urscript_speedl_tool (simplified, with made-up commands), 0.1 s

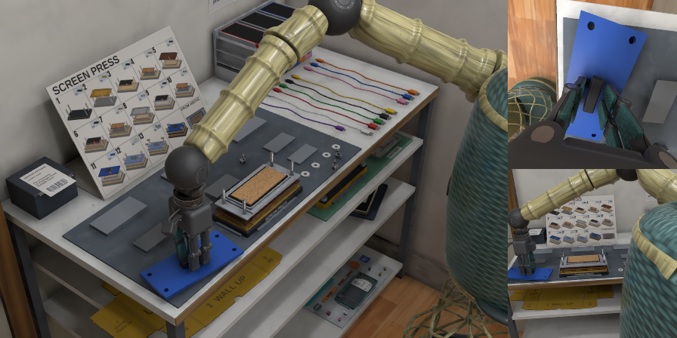R -134 1067 1142, 0 100 0, -66 0 75, 32. Base. Camera 1107, 0 59 81, 100 0 0

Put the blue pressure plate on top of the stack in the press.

speedl(in_tool([0.000, 0.000, 0.000, 0.00, 0.00, 0.00]), a=5)
rq_move(254)
set_base([0.000, 0.000, 0.00])
